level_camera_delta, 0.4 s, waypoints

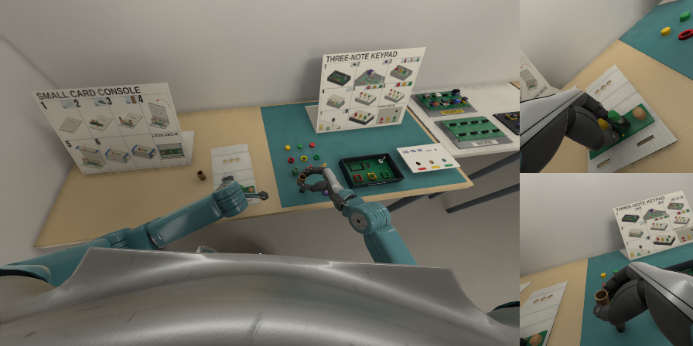R 143 516 278, -76 57 29, 36 0 93, 18, tips 16 31 124, 21 64 125, 5 64 124. L -90 575 261, 0 100 1, 34 1 -94, 11, tips 15 -33 124, 21 -59 125, 5 -59 125. Base. Camera 601, 0 86 51, 100 0 0

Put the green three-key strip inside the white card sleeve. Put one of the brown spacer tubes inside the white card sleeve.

R500500500500500500485t500510498i500495499m500494498 L500499500500500500503t500501500i500499500m500498500 B500500500
